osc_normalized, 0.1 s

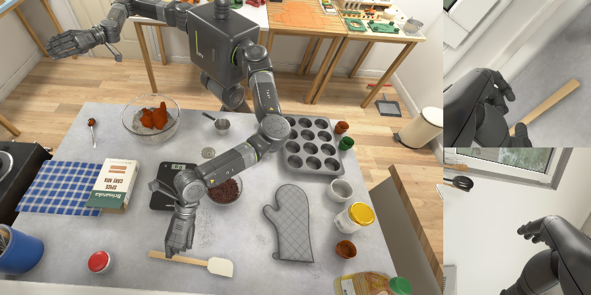R 566 -241 372, 95 -24 -22, 32 80 51, 96, tips 15 -12 123, 21 106 124, 4 106 125, -13 107 122, -28 104 102. L 601 503 126, 0 0 -100, -84 -55 1, 21, tips 17 -22 107, 17 -72 107, 6 -44 75, -10 -40 66, -21 -39 60. Base. Camera 628 693 865, -41 -41 -82, -75 66 4

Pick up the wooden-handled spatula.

[0.000, 0.002, 0.000, 0.000, 0.000, 0.000, -1.00, 0.000, 0.000, 0.000, 0.000, 0.000, 0.000, 0.000, 0.000, 0.000, 0.000, 0.000, 0.000, 0.000, 0.000, 0.000, 0.021, 0.116, -0.071, -0.003, 0.004, 0.038, 0.55, 0.000, 0.000, 0.000, 0.000, 0.000, 0.000, 0.000, 0.000, 0.000, 0.000, 0.000, 0.000, 0.000, 0.000, 0.000, 0.000, 0.000, 0.000]
